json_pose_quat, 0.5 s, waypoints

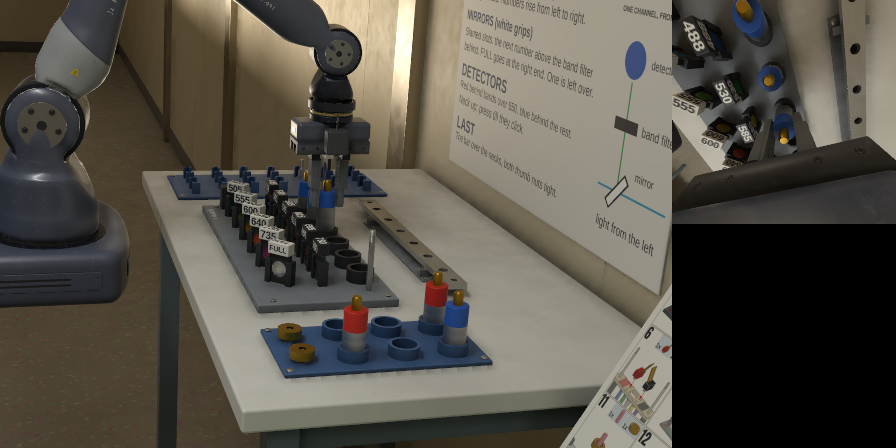R 466 -52 77, 0 0 -100, 100 0 0, 27. Base. Camera 37 -1519 505, 28 91 -29, 96 -27 6
{"arm": {"position": [0.466, -0.052, 0.077], "rotation": [0.003, 0.706, 0.708, 0.000], "gripper": 0.027}, "base": [0.000, 0.000, 0.000]}

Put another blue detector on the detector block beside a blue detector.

{"arm": {"position": [0.466, -0.052, 0.053], "rotation": [0.002, 0.709, 0.706, 0.000], "gripper": 0.000}, "base": [0.000, 0.000, -0.001]}
